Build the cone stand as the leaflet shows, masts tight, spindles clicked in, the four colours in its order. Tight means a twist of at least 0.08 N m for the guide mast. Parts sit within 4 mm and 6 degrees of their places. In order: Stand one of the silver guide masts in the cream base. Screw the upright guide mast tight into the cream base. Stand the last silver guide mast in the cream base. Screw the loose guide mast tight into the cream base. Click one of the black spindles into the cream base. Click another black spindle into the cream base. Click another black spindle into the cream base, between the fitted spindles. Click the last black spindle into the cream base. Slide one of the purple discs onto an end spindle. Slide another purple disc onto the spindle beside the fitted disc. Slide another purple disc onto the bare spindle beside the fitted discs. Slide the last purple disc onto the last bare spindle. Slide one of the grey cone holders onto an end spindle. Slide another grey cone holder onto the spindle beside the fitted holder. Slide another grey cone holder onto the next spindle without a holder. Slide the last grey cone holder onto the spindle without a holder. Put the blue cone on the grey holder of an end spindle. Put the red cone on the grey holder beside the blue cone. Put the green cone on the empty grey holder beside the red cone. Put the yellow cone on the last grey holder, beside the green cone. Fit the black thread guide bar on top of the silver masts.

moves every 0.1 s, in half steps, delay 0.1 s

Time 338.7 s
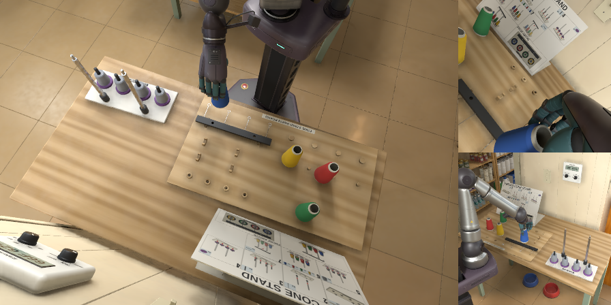C570 R492664367500600500497500400038t515520624i521573626m504572626r488565622l472568609e546552422

R356484546500508500500
R356486546500508500500
R358488547e421542427
R358492547500506500500
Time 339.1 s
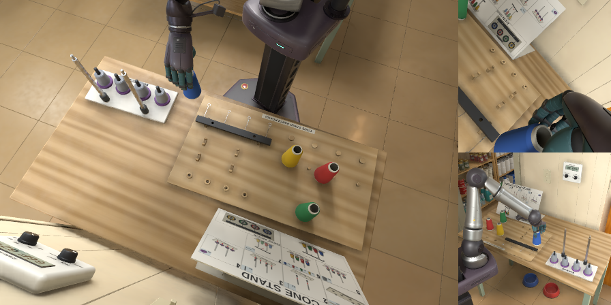C570 R469662374500600500493500400038t515520624i521573626m504572626r488565622l472568609e536557409

R366498544
R376506541500504500500
R403516534499504502500
R433522524
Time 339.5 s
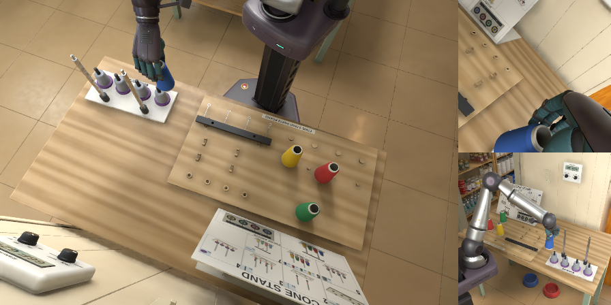C570 R448663380501600500491500400038t515520624i521573626m504572626r488565622l472568609e521565402

R463522514
hold
hold
hold
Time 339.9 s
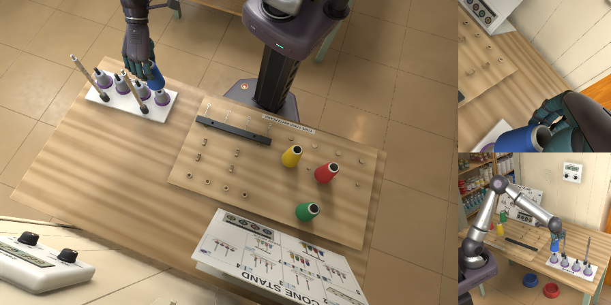C570 R444666381500600500490500400038t515520624i521573626m504572626r488565622l472568609e516567400

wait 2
Rt500514497m500494498
R502498501
Re504504493
hold
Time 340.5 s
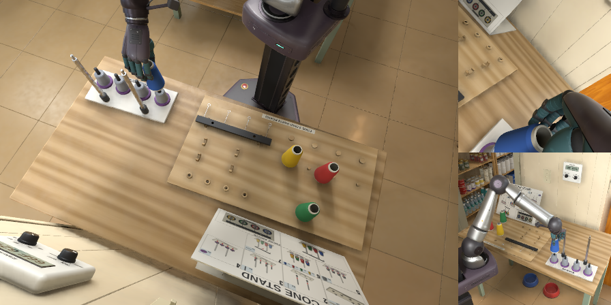C570 R444666381500600500490499400038t515520624i521573626m504572626r488565622l472568609e517567400

hold
hold
hold
R502502501503500499500
R502508501
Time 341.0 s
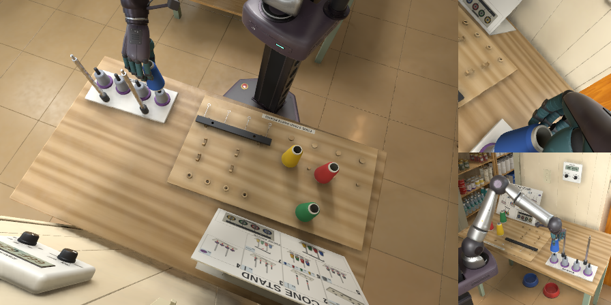C570 R444666381500600500490500400038t514520624i521573626m504572626r488565622l472568609e517568400

R503518499
R502526501
R502536501
R501544503
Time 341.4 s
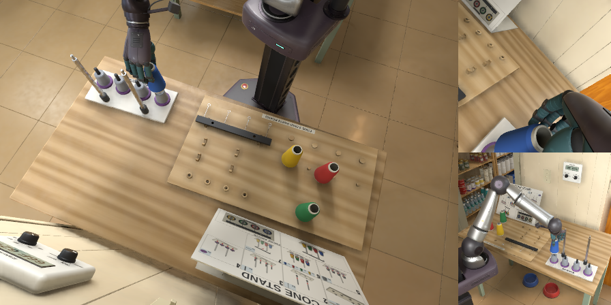C570 R444669381500600501490501400038t514520624i521573626m504572626r488565622l472568609e515569398

R501550503
R501556503
R501556503e475528480
R501554503
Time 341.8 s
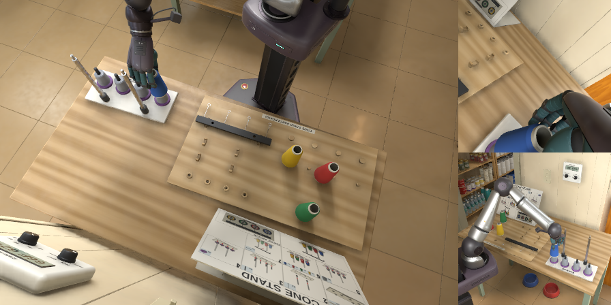C570 R444678381500600501490501400038t514520624i521573626m504572626r488565622l472568609e511573396

R502546501
R501540503
R501530503
R501524503t500511499i500493499m501496499
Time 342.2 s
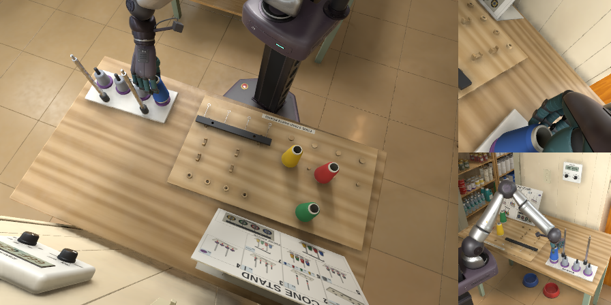C570 R444685381500600501490501400038t514520624i521573626m504572626r488565622l472568609e508577394

Rt500504500i500498500m500499500
R502506501500502500500t500499500i500501500m500501500r500501500l500501500
Rt500497500i500503500m500503500r500504500l500504500
Rt500495500i500505500m500505500r500506500l500506500
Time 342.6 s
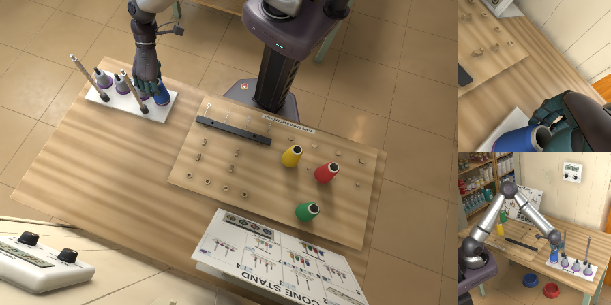C570 R444687381500600501489501401042t514518625i521574626m504574626r488567622l472569609e507577394

Rt501490499i500510499m500511499r500513500l500516500
Rt501494500i500507500m500508500r500512500
Rm500505500r500511500l501509500
hold
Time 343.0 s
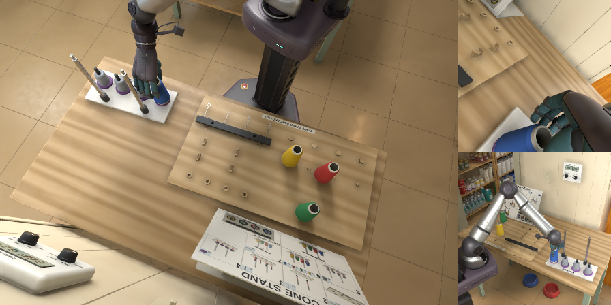C570 R444687381500600501489501401058t515510624i521583626m504583626r488581622l472585609e507577394

R501492503
R501478503
R511462501
R527450496
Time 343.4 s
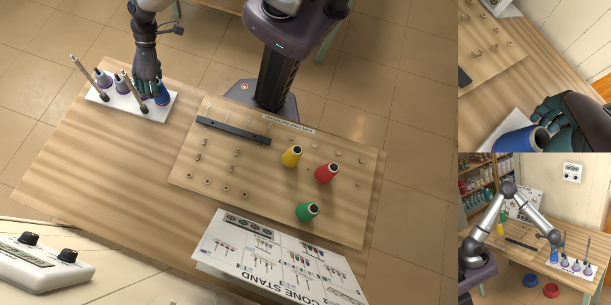C570 R444686381500600501489501401058t515510625i521583626m504583626r488584622l473585609e508577394

R555448486500498500500e561456512
R588454479e583448514
R616466469500496500500e597444522
R636478466500496500500e602442534
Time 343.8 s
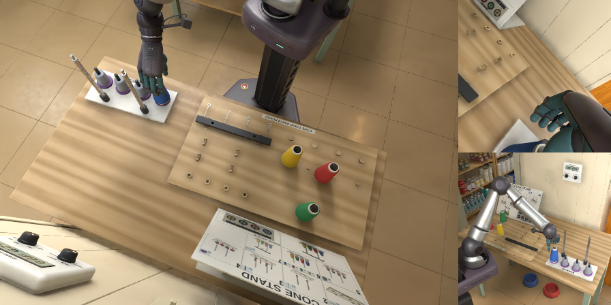C570 R455677378500600501490501400058t515510625i521583626m504583626r488584622l473585609e520568397

R643486460500494500500e602446543
R647490458e596450549
R645492452501494498500e589456554
R643494447501494498500e580460558
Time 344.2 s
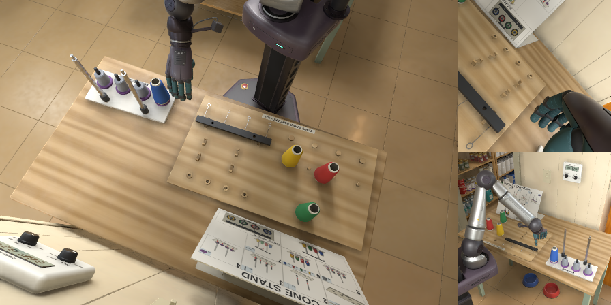C570 R478675371500600501493501400058t515510625i521583626m504583626r488584622l473585609e536559404

R641494443501494498500e570468560
R639494438498494499500e562472558
R638494435498492499500e553478553
R636494432498492499500e545484547
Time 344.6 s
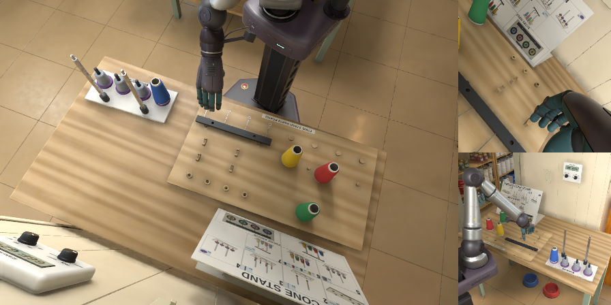C570 R500675361500600501496501400058t515510625i521583626m504583626r488584622l473585609e547555414

R635494429500492500500e539490537
R631494427500494500500e537494524
R632494425500494500500e536498512
R631492422498494499500e535502503
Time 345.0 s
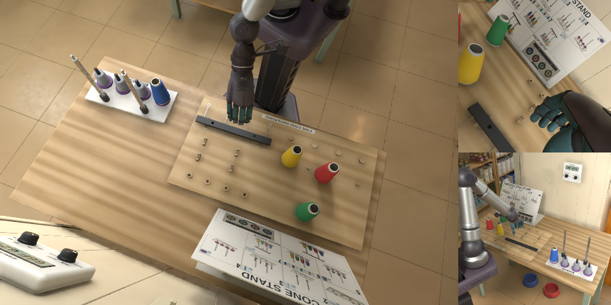C570 R521674349500600502500502400058t515510625i521583626m504583626r488584622l473585609e553553418

R630492422498492499500e538506493
R630492422498492499500e541510486
R630492422e549514481
R630492422497494501500e558518476
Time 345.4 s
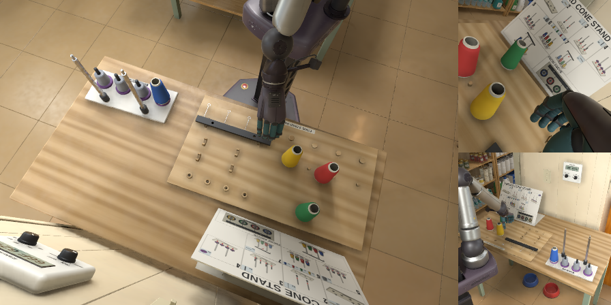C570 R542673336500600501504501400058t515510625i521583626m504583626r488584622l473585609e559555416

R630494422497494501500e571526472
R630496422498494499500e586534471
R631498420498494499500
R630502422
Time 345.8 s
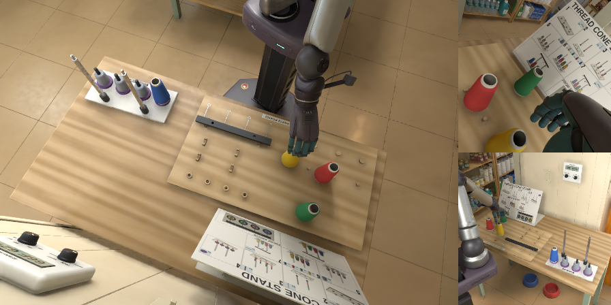C570 R562673323500600501507501400058t515510625i521583626m504583626r488584622l473585609e572559412

R623508425498496499500
R612516435500496500500
R586522448e574556471
R558528467e550542474
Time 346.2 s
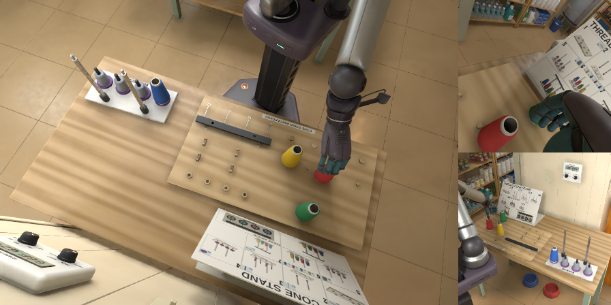C570 R581675312500600501509501400058t515510625i521583626m504583626r488584622l473585609e587568407

R532526483e525528479
R514518494e507514486
R504508497498500499500e502506492
Re502502496
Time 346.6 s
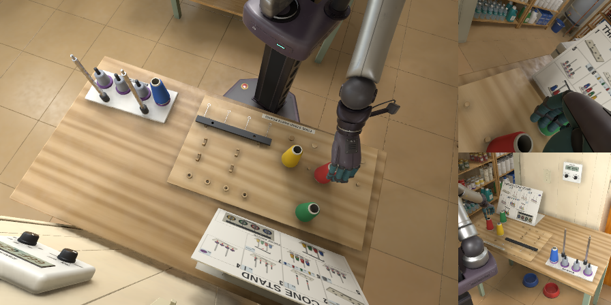C570 R585679310500600501510501400058t515510625i521583626m504583626r488584622l473585609e590571405

R499500502
hold
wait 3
R498498504
hold
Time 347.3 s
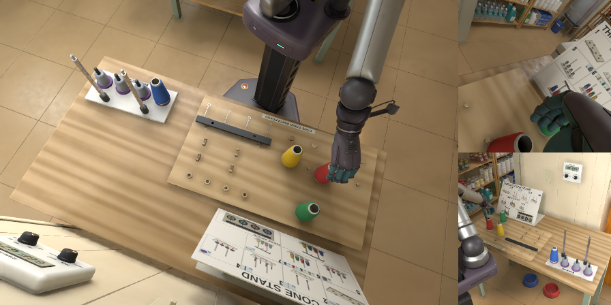C570 R585679310500600501510501400058t515510625i521583626m504583626r488584622l473585609e590571405

R496498503
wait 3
R501506503
R501514503
R501528503498500499500
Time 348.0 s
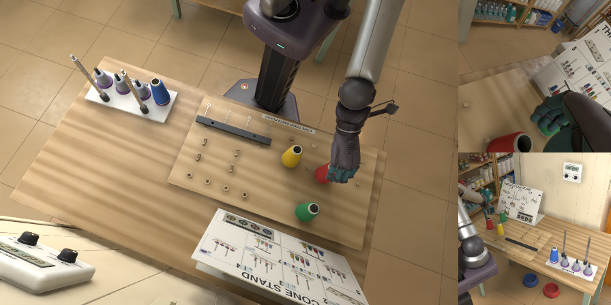C570 R585680310500600501510501400058t515510625i521583626m504583626r488584622l473585609e589571404

R498540504
R498548504
R498550504t500507500i500496500m500495500r500495500l500496500e474512464
R499542502e477512467
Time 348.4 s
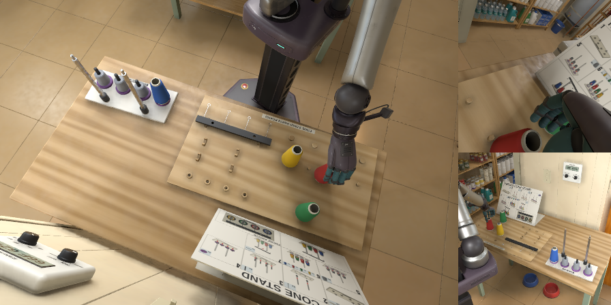C570 R585687310500600500510500400056t515512625i521582626m504582626r488583622l473584610e585572399

R499532502i500496500m500494500r500495500l500496500
R499518502t500504500i500495500m500494500r500495500l500496500
R498510504t500504500i500495500m500494500r500494500l500496500
Rt500504500i500494500m500494500r500494500l500496500
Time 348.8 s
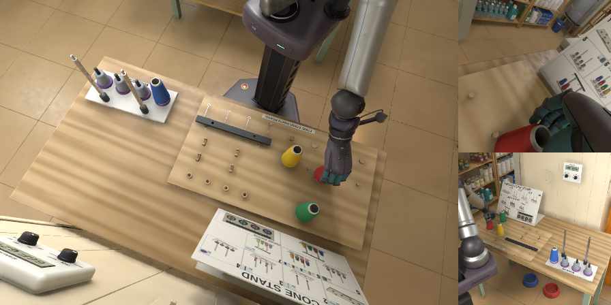C570 R585691310500600500510500400042t515518625i521576626m504574626r488575622l473578609e582573396

Rt500504500i500493500m500499500r500494500l500496500
Rt500501499i500498499m500498499r500494500l500494500
Rt500506499i500497499m500497499l500493500
Rt500512498i500494499m500496499
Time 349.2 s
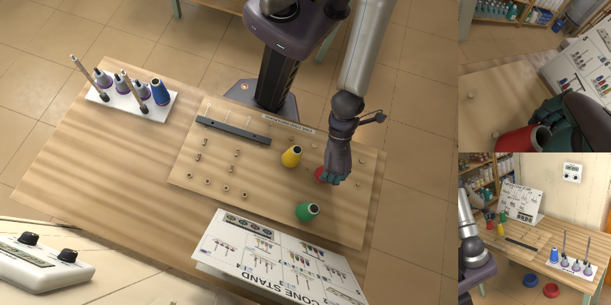C570 R585691310500600500510500400040t515519624i521573625m504573625r488568622l473571609e581573395

Rt500511498i500495499
Ri499494499m501495499r500499500
hold
R499492502
R498478504
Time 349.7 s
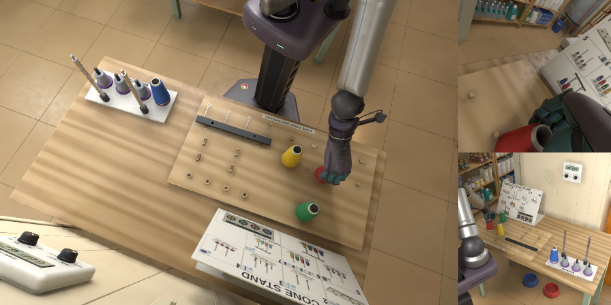C570 R585691310500600500510500400038t515520624i521573625m504573626r488567622l473569609e581573395

R497456505500502500500
R492428507500506500500
R481404515500508500500
R463384523500512500500t501511498i500493499
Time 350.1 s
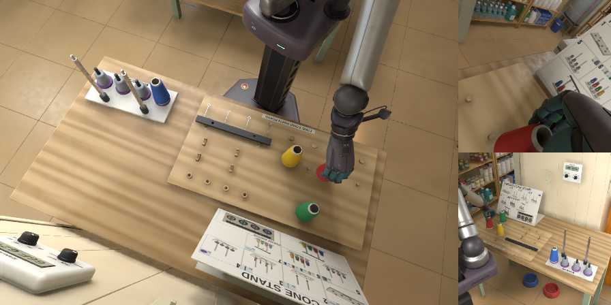C570 R584684310500600500508500400038t515520624i521573625m504573626r488567622l473569609e585572400

R439382538500516500500t501513498i500492499e519464585
R417392549500518500500t501514497m500494498e500460581
R399412562500520500500
R387434569500522500500
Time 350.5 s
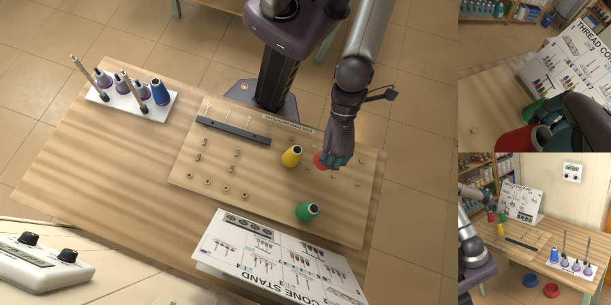C570 R573665317500600499499499400038t515521624i521573626m504573626r488567622l473569609e587564416

R378452573500524500500i499491498
R373468578502524501500
R370480578502526501500e441462543
R370488578502526501500e441466539
